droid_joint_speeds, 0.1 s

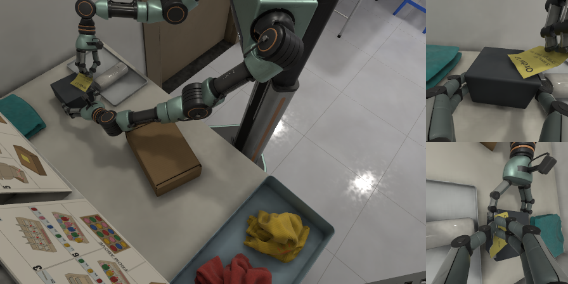R joints 43 -5 53 32 -88 -41, 649 -51 117, 9 59 -80, 67 56 49, 0, tips 0 -7 145, 12 4 145, -12 3 145. L joints 33 -4 37 77 -44 -7, 699 25 51, 60 -73 -34, -77 -64 0, 105, tips 0 68 144, 12 -53 148, -12 -54 148. Torso joints 761. Base. Camera 414 835 1080, -18 -49 -86, -98 15 12

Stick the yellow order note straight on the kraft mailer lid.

[-0.05, -0.03, 0.12, -0.11, -0.05, 0.08, 1.00, 0.000, -0.037, 0.029, 0.000, 0.035, 0.018, 0.000, 0.030, 0.013, -0.01, 0.00, 0.03, -0.02, 0.00, 0.02, 0.29, 0.000, -0.027, -0.011, 0.000, 0.036, -0.002, 0.000, 0.035, -0.003, -0.001, 0.000, 0.000, 0.00]
